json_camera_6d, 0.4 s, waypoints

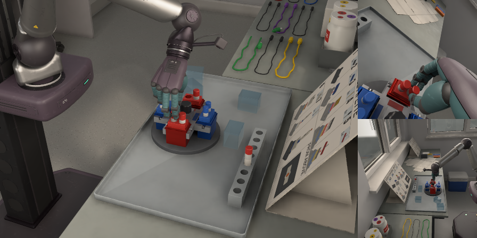R -11 -19 1180, -2 84 55, -35 51 -79, 11, tips 15 34 124, 24 60 125, 6 60 125, -10 42 56, -22 42 51. Base. Camera 778, -1 -82 -58
{"arm": {"position": [-0.011, -0.019, 1.180], "rotation": [0.936, 0.210, -0.281, -0.350, 0.507, -0.788], "gripper": 0.011, "thumb": [0.015, 0.034, 0.124], "index": [0.024, 0.060, 0.125], "middle": [0.006, 0.060, 0.125], "ring": [-0.010, 0.042, 0.056], "little": [-0.022, 0.042, 0.051]}, "base": [0.000, 0.000, 0.000]}

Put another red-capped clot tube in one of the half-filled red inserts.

{"arm": {"position": [-0.011, -0.018, 1.181], "rotation": [0.936, 0.210, -0.281, -0.350, 0.507, -0.788], "gripper": 0.041, "thumb": [0.015, 0.016, 0.125], "index": [0.024, 0.078, 0.125], "middle": [0.006, 0.079, 0.125], "ring": [-0.010, 0.039, 0.059], "little": [-0.021, 0.039, 0.054]}, "base": [0.000, 0.000, 0.000]}
